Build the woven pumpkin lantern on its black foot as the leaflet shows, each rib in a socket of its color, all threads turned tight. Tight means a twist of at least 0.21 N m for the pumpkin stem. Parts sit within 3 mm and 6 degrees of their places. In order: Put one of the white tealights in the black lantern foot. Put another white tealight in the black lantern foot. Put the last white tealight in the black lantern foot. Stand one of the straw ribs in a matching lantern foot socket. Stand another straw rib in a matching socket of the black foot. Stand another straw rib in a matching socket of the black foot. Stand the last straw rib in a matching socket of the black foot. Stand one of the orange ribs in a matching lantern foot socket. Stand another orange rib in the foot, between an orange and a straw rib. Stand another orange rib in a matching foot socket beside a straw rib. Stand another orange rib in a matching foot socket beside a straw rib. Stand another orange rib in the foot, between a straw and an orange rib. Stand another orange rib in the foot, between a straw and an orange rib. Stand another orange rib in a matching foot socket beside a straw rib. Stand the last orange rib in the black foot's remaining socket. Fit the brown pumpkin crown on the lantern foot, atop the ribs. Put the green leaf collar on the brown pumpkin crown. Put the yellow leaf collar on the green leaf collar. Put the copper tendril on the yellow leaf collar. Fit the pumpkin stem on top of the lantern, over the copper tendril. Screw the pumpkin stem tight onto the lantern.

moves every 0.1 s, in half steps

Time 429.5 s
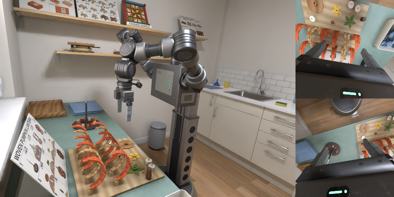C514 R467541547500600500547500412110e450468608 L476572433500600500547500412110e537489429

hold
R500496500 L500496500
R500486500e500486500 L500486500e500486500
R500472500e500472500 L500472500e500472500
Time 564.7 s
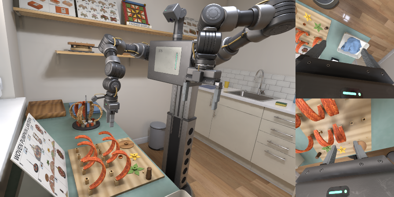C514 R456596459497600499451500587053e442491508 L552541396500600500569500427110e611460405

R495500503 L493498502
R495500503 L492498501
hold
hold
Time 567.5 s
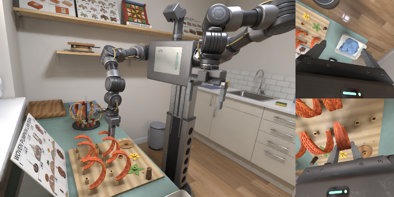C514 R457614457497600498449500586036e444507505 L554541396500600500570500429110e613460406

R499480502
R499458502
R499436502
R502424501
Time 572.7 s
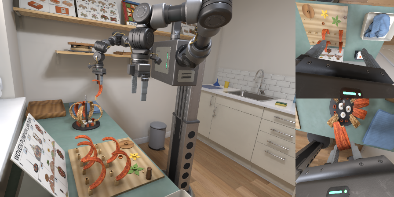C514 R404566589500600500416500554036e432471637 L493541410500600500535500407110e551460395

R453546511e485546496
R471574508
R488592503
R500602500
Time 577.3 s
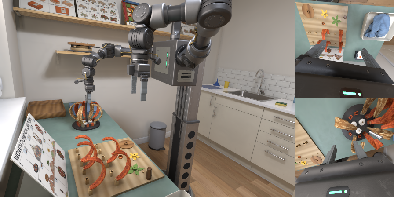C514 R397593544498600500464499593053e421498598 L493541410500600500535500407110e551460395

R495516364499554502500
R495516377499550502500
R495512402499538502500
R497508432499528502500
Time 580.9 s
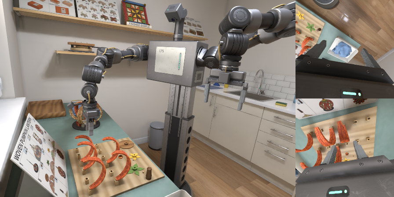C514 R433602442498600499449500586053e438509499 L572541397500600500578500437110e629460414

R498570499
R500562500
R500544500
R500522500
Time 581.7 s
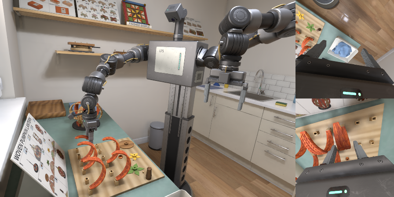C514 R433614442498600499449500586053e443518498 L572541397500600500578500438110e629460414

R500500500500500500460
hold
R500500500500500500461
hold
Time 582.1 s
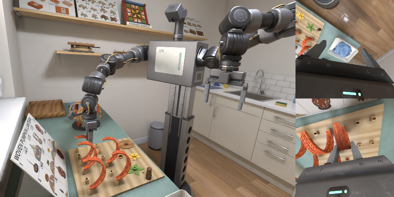C514 R433614442498600499449500586036e443518498 L572541397500600500578500438110e629460414

hold
hold
R500480500
R500460500
R500440500
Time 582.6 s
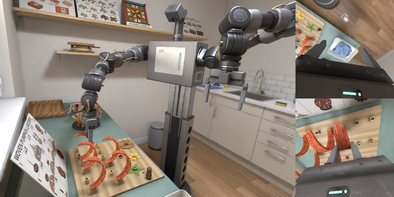C514 R433609442498600499449500586036e442516498 L572541397500600500578500438110e629460414

R502430501
R500408500
R499386502500500500500e473408509
R499372502e479390511
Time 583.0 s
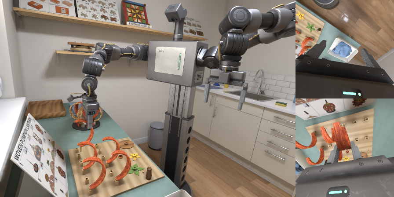C514 R433589442497600498449500586036e436502501 L572541397500600500578500438110e629460414

R498370506501502498500e491386511
R488376521501516498500e485390526
R473392545500536500500e467402548
R452434577500560497500e442434574
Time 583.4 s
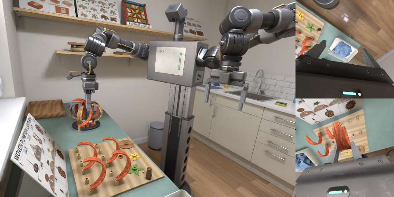C514 R429565448497600498464501593036e431480506 L573541397500600500578500438110e629460414

R434472603500580497500e423468595
R427498616498590496500e420488605
R426502617498594496500e428492608
R429502617500594497500e436496610
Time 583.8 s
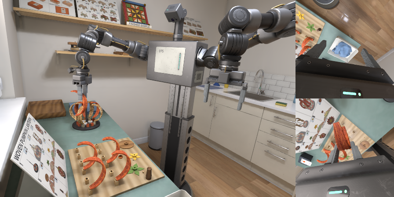C514 R414564471498600498527502596036e415475527 L572541397500600500578500437110e629460414

R432502617500592497500e445506609
R431502614500592500500e456500608
R430502615500594497500e465500607
R431502614500592497500e472502607
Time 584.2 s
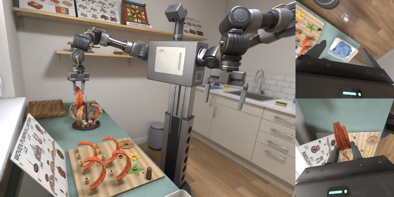C514 R400565494499600499581502559036e405476550 L572541397500600500578500438110e630460414

R430504615500592497500
R430502613498590499500
R431502614501592498500
R430500615501592498500e497506592
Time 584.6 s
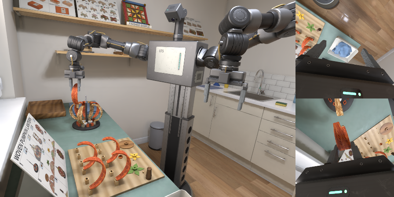C514 R385565517499600499600501498036e401479572 L572541397500600500578500438110e629460414

R430502615501592498500e503498586
R430500615500592500500
R432502612500590500500
R433502608500588500500
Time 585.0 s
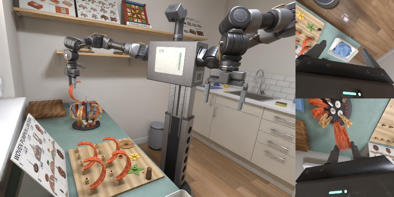C514 R370566540500600499578499438036e402481589 L572541397500600500578500438110e629460414

R439502597501580498500
R452502577501562498500
R465500554502544501500
R485500526502522501500
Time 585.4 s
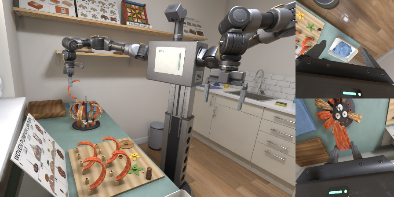C514 R361566555500600499547499412036e402484597 L572541397500600500578500438110e629460414

R497498508
hold
hold
hold
hold
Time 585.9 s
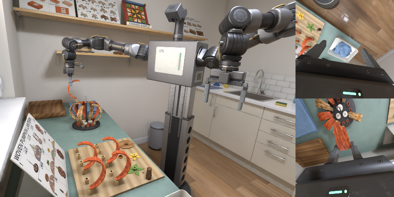C514 R361566555500600499546499411036e403485597 L572541397500600500578500438110e629460414

R498520499
R498544499503500500500e495510486
R498572499e494520485
R500590497e492534484
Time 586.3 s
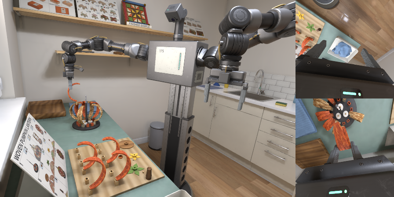C514 R361574555500600501546501411036e402487595 L572541397500600500578500437110e629460414

R500600500e493544489
R499598502e493552489
R500588503
R502576501
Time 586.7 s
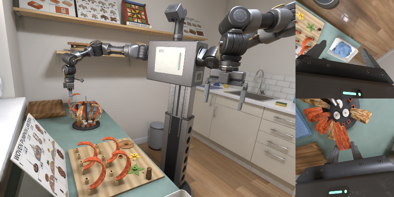C514 R361594555500600501546501411036e400497591 L572541397500600500578500438110e630460414

R501558498
R501542498
R500526500
R500516500
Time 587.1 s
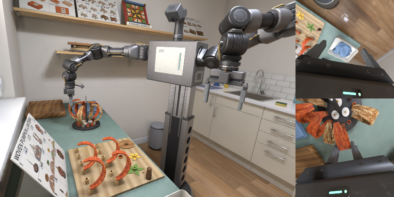C514 R361603555500600501546501411036e400502589 L572541397500600500578500438110e629460414

hold
hold
hold
hold
R502506501
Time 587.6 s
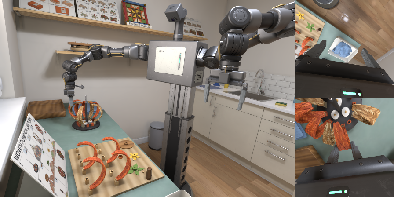C514 R361604555500600501546501411036e400502589 L572541397500600500578500438110e629460414

R500512503
R500516503
R500516500
R501518498
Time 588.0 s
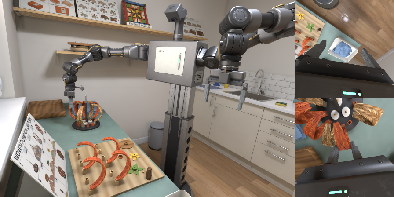C514 R361607555500600501546501411036e400504588 L572541397500600500578500438110e629460414

R501520498
R500526500
R499528502
R500520500
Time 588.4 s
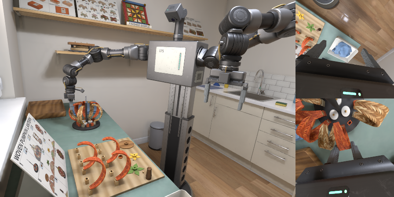C514 R361612555500600501546500411036e400507586 L572541397500600500578500438110e629460414

hold
hold
hold
R500502503498500499510
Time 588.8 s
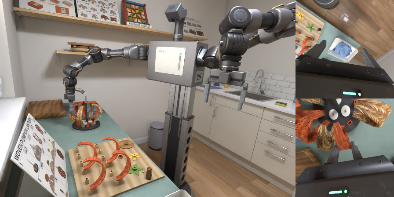C514 R361613555500600501546501411036e400508586 L572541397500600500578500438110e629460414

R500502503498500499504
hold
hold
R500496500
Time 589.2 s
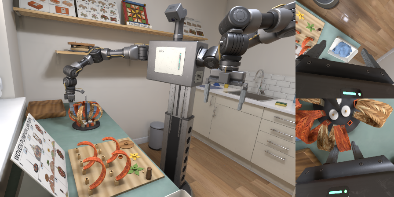C514 R361613555500600500546500411040e400508586 L572541397500600500578500438110e629460414

R501476498
R501454498
R501430498500498500500e501458521
R509420492500492500513e500450520
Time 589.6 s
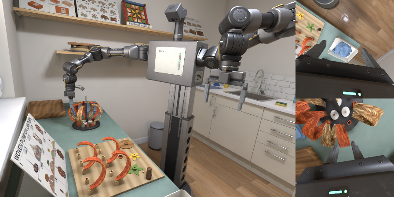C514 R361605555500600500547500412040e400503589 L572541397500600500578500438110e629460414

R535430462500470500500
R564456431500446500500
R582480409500428500500
R588494401502422501500
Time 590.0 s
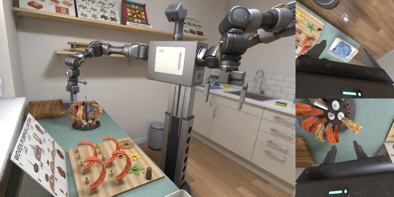C514 R372595543500600499573500431053e400496589 L572541397500600500578500438110e629460414

R590500398502418501500e492484435
R592502399500420500500
R592500399498420499500
R592502402500420500500
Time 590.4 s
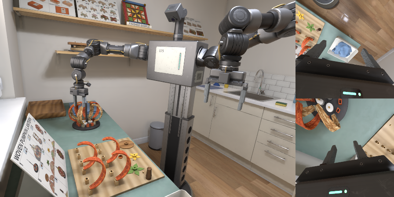C514 R391595523499600500598501482053e399494575 L572541397500600500578500438110e629460414

R591500401500420500500e507492401
R591502401500420500500e513488393
R588500401500422500500
R592502399500420500500
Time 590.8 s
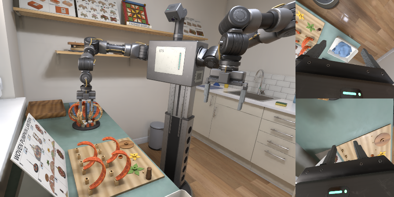C514 R410595502499600499592501538053e402492553 L572541397500600500578500437110e629460414

R591502401502420501500
R591500401500420500500e544492385
R589500402500422500500
R589500402499422502500
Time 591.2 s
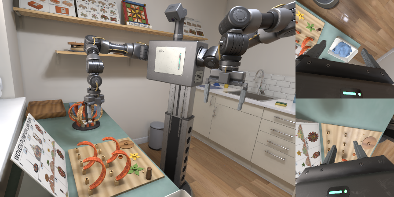C514 R429596482499600499556501583053e411491530 L572541397500600500578500438110e629460414

R589500402500422503500
R591500401500420503500
R592502399502420501500e587494398
R592502402502420501500e595494404
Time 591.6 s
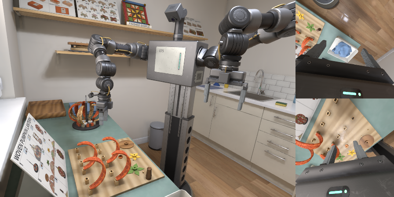C514 R447596462498600499503501600053e427491508 L572541397500600500578500438110e629460414

R586500407502426501500e595496417
R578500416499432502500e593500430
R560500433499446502500e572506450
R540500455499462502500e546514470
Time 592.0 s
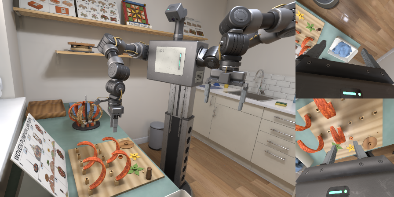C514 R464596445497600499457500590053e446491494 L572541397500600500578500438110e629460414

R520500478500480500500e524514486
R506500492
hold
hold
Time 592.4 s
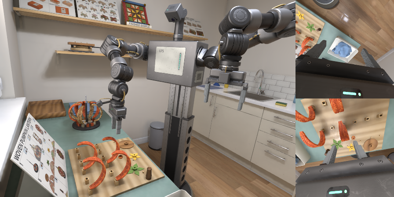C514 R466596442497600499449500586053e449493492 L572541397500600500578500437110e629460414

R499524502
R500548500
R500566500500498500500
R500568500e507566498
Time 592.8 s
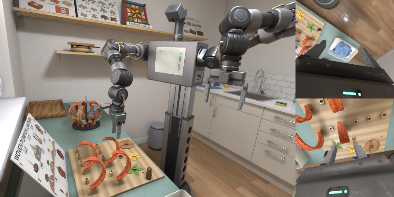C514 R466604442497600499449500586053e450500491 L572541397500600500578500438110e629460414

R500560500
R499544502
R500522500
hold
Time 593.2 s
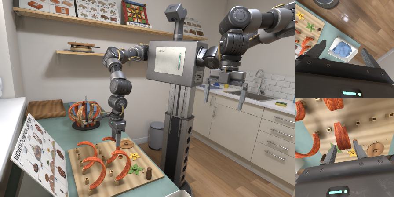C514 R466613442498600499448500586053e452509491 L572541397500600500578500438110e629460414

hold
R500498500500500500460
R498498499500500500460
R500500500500500500460
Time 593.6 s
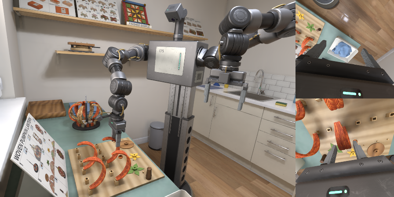C514 R466614442497600499448500586043e452509491 L572541397500600500578500438110e629460414

R499500502500500500460
R499500502500500500490
R499500502500500500490
R500500500500500500490
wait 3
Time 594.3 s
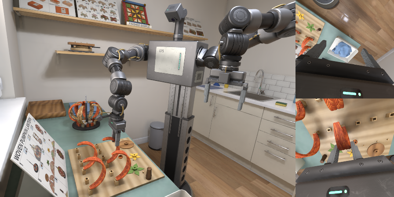C514 R466614442497600498448500586036e452509491 L572541397500600500578500438110e629460414

hold
R499480502
R499458502
R500436500
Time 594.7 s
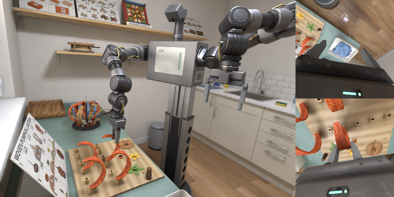C514 R466608442497600498448500586036e450506492 L572541397500600500578500438110e629460414

R502424501
R502400501
R500378500
R500362500
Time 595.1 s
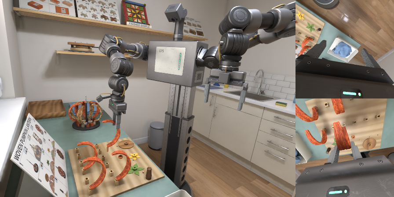C514 R466587442497600498448501586036e447491493 L572541397500600500578500438110e629460414

R495366506e491400521
R475382531501496498500
R453410560503490500500
R427450587501484498500
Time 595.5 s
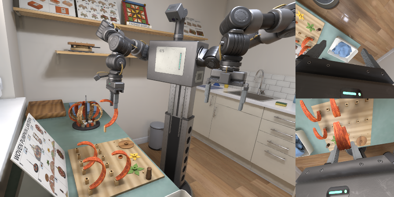C514 R460565450497600498444500583036e440473501 L573541397500600500578500438110e629460414

R414486603501480498500
R408504611502480497500
R407504612504480498500e420488602
R410502612503480500500e429488607
